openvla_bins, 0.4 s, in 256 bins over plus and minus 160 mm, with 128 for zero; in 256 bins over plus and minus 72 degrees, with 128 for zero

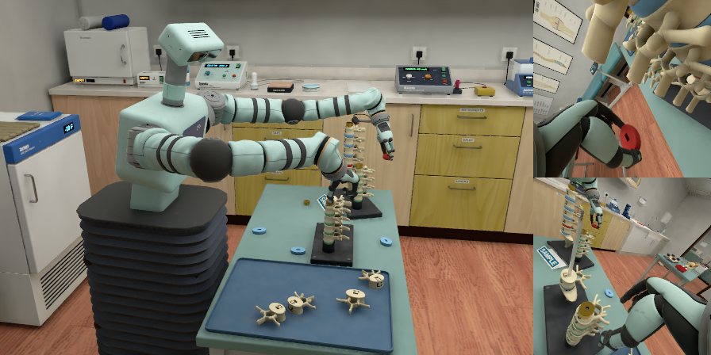R 200 57 1313, -9 81 58, 92 -15 35, 34, tips 13 7 104, 13 71 105, 6 36 62. L 423 -77 1726, 25 89 39, -16 -36 92, 25, tips 12 -13 104, 12 -63 105, 5 -37 58. Base. Camera 724, -1 -93 -36

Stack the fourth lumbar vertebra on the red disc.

127 184 80 123 168 143 110 128 128 128 128 128 128 128 128 128 98 80 65 128 136 131 32 128 132 129 128 124 130 128 128 126 128 128 128
